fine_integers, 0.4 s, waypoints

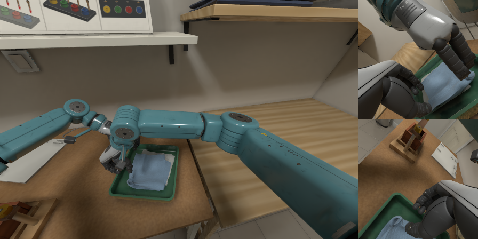R 459 128 102, -5 -17 -98, 32 93 -18, 29, tips 15 25 124, 21 69 125, 4 69 125. L 558 119 102, -5 -21 -98, 22 95 -21, 29, tips 15 -25 125, 21 -69 125, 4 -69 125. Base. Head -12 38. Camera 201 -18 502, 77 -16 -62, -21 -98 0
45926,12794,10170,-5110,-30612,2801,2929,1513,2469,12420,2104,6863,12537,445,6933,12505,55822,11865,10212,-3573,-30798,3291,2891,1530,-2506,12490,2112,-6863,12532,429,-6932,12519,0,0,0,-2092,6642

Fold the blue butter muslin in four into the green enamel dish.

39828,9095,12746,-8444,-30038,939,2924,1509,2482,12420,2100,6856,12539,442,6920,12499,58593,14565,12699,-274,-31288,2219,2932,1581,-2472,12435,2111,-6871,12530,424,-6942,12520,0,-27,0,-2118,6643
